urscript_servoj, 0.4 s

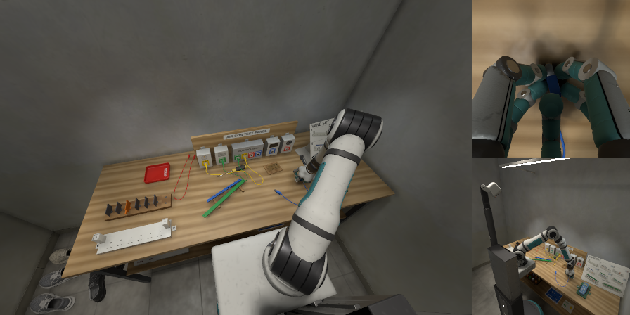R joints 45 49 104 31 19 70, 480 -362 14, 24 0 -97, -79 -58 -20, 25, tips 0 -21 145, 20 -7 146, 12 15 142, 12 -17 94, -10 -6 145. Torso joints 784. Base. Head -14 49. Camera 18 166 878, 64 -16 -75, -24 -97 0
servoj([0.7894, 0.8586, 1.8181, 0.5490, 0.3366, 1.2230])
rq_move(215)
set_thumb([0.000, -0.021, 0.145])
set_index([0.020, -0.007, 0.146])
set_middle([0.012, 0.015, 0.142])
set_ring([0.012, -0.017, 0.094])
set_little([-0.010, -0.006, 0.145])
set_torso([0.784])
set_base([0.000, 0.000, 0.0000])
set_head([-0.2432, 0.8502])

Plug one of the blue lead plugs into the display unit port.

servoj([0.8178, 0.8322, 1.8817, 0.9303, 0.2981, 0.8461])
rq_move(213)
set_thumb([0.000, -0.023, 0.148])
set_index([0.018, -0.005, 0.147])
set_ring([0.012, -0.017, 0.093])
set_little([-0.015, -0.008, 0.145])
set_base([0.000, 0.000, -0.0001])
set_head([-0.2415, 0.8502])
